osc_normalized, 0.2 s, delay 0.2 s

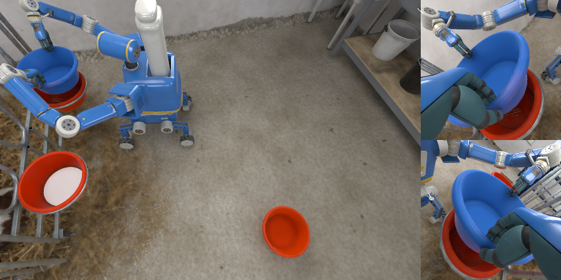R 540 -146 704, -1 0 -100, -10 99 0, 17, tips 16 35 124, 21 66 125, 4 68 125. L 509 159 704, 0 -1 -100, -8 100 -1, 16, tips 15 -32 124, 21 -63 125, 4 -65 124. Base. Camera -297 1015 1640, -8 -45 -89, -100 8 5

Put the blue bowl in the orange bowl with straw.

[0.025, 0.002, -0.250, 0.002, 0.005, 0.011, 0.97, 0.000, 0.000, 0.000, 0.000, 0.000, 0.000, 0.000, 0.000, 0.000, 0.019, 0.002, -0.251, 0.000, 0.000, 0.000, 0.97, 0.000, 0.000, 0.000, 0.000, 0.000, 0.000, 0.000, 0.000, 0.000, 0.000, 0.000, 0.000]
